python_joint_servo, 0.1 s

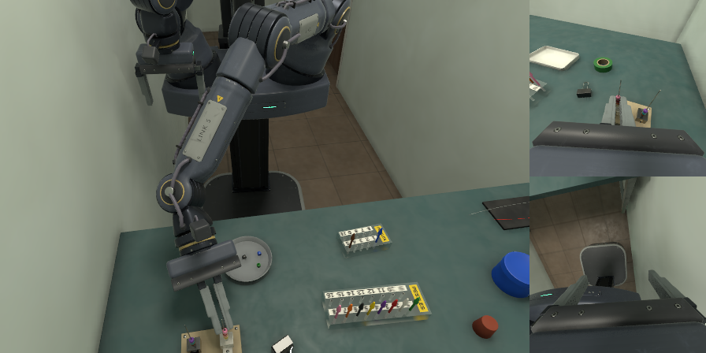R joints 89 -57 79 139 44 58 -39, 261 -166 187, 0 0 -100, 0 -100 0, 110. L joints -33 92 -11 46 -87 46 -67, 729 -59 59, 81 29 -51, 33 -94 0, 7. Torso joints 554. Camera 936 -3 599, -70 5 -71, 7 100 0
right.servo_j([1.545, -0.999, 1.386, 2.429, 0.768, 1.018, -0.682])
right.gripper.move(0.110)
left.servo_j([-0.571, 1.598, -0.200, 0.802, -1.527, 0.810, -1.165])
left.gripper.move(0.007)
torso.move(0.554)

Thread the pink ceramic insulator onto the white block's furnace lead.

left.gripper.move(0.022)
